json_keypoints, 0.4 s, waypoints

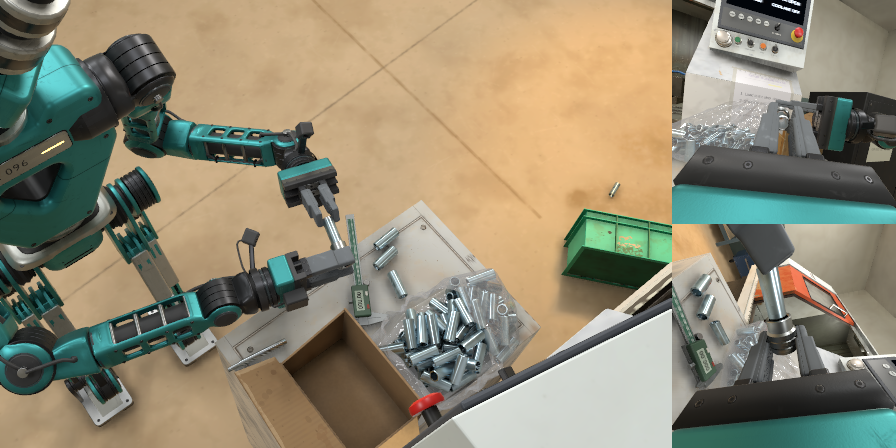R 453 331 146, 30 96 -1, 1 1 100, 31. L 368 357 152, 87 -28 40, -30 -95 0, 18. Camera 832 -23 1245, -35 31 -88, 61 79 3
{"right": {"points": [417.5, 215.9, 146.5, 452.7, 330.3, 120.1, 453.1, 330.7, 171.0]}, "left": {"points": [262.9, 390.8, 104.6, 362.2, 339.6, 152.2, 373.6, 375.4, 152.3]}}

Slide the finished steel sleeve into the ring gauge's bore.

{"right": {"points": [417.4, 215.5, 146.2, 452.7, 330.0, 134.8, 452.8, 330.2, 155.8]}, "left": {"points": [272.8, 386.2, 104.5, 375.0, 344.3, 152.3, 380.9, 363.4, 152.2]}}
